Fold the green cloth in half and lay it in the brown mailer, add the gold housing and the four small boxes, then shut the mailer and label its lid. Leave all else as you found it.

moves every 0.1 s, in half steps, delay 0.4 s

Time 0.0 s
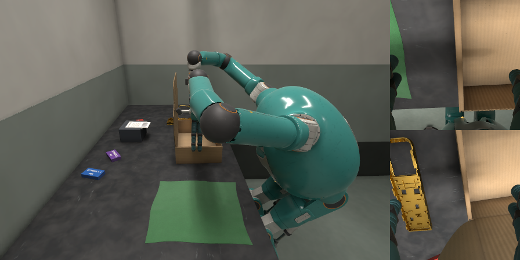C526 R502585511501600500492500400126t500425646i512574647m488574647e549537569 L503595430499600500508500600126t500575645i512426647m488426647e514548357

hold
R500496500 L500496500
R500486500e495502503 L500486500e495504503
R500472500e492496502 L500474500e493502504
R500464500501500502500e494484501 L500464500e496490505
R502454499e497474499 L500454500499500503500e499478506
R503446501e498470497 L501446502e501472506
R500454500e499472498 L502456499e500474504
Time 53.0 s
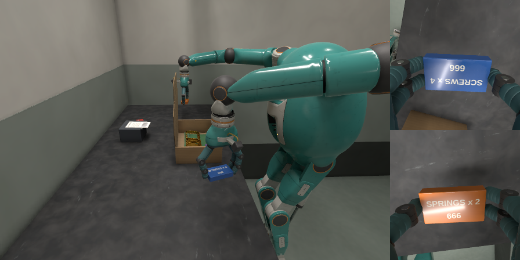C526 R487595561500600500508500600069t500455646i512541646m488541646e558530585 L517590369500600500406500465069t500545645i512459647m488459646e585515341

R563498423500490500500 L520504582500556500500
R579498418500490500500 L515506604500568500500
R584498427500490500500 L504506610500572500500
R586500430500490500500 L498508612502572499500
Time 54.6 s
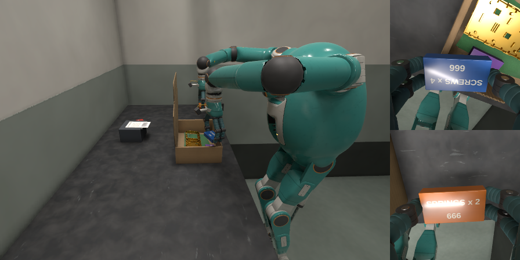C526 R514594536500600500497500600069t500455646i512541646m488541646e565527591 L519595440500600500466500594069t500545645i512459647m488459646e549524373

hold
hold
hold
L500540500
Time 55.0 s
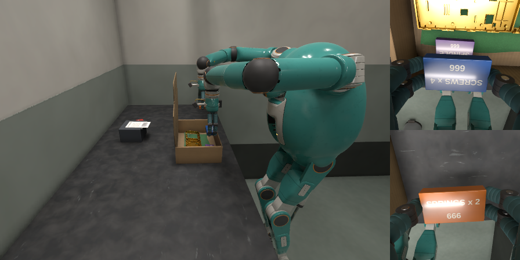C526 R514594536500600500497500600069t500455646i512541646m488541646e565527591 L519596454500600500498500600069t500545645i512459647m488459646e544526385

L500578500
L501580502
L501558502
L502542499
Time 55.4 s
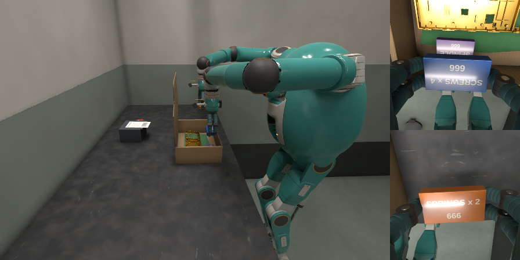C526 R514594536500600500497500600069t500455646i512541646m488541646e565528591 L519596454500600500498500600069t500545645i512459647m488459646e544526385

L500530500t500491500i500507499m500507500e500510504
L500516500t500497500i500502500m500502500
Lt500501500i500499500m500499500
Lt500502500i500498500m500498500
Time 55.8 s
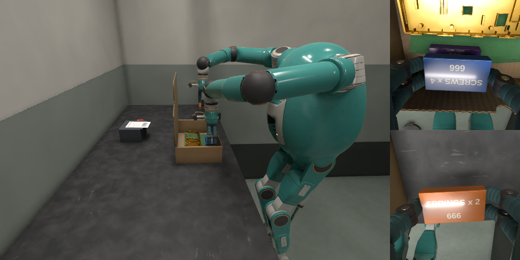C526 R514594536500600500497500600069t500455646i512541646m488541646e565528591 L519611454501600500497500600069t500545645i512459647m488459646e543535386

L500500500t500503500i500497500m500497500
Lt500504500i500496500m500496500
Lt500505500i500494500m500493500
Lt500502500
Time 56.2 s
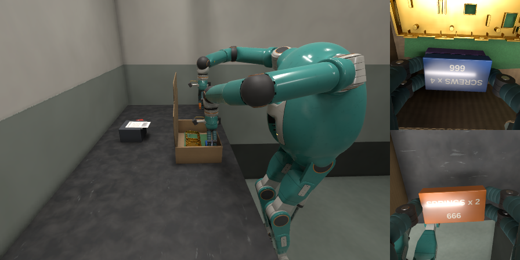C526 R514594536500600500497500600069t500455646i512541646m488541646e565527591 L519615454500600500497500600071t500547645i512458647m488458646e543536387

Lm500496500
Lt500499500
hold
hold
